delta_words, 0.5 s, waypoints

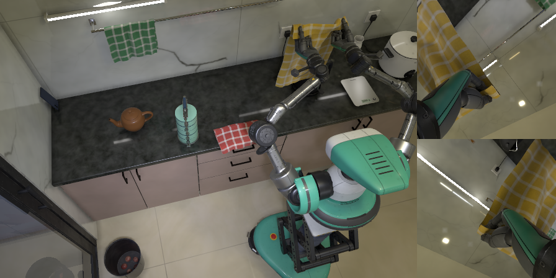R 562 948 1154, -20 -62 76, -16 79 60, 0, tips 15 42 125, 21 52 126, 5 50 125, -10 43 56, -22 42 51. L 371 946 1103, -19 -62 76, 16 -78 -60, 0, tips 14 -41 125, 21 -50 126, 6 -48 126, -10 -43 56, -22 -42 51. Base. Camera 2518, -1 85 52, 100 1 0

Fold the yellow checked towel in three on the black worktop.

R right 1 tipaway 0t503530486i498483493m500487492r500500500l500500500 L right 1 near 1 tipaway 0 open 1t504469486i498516493m499514491r500500500l500500500 B500500500
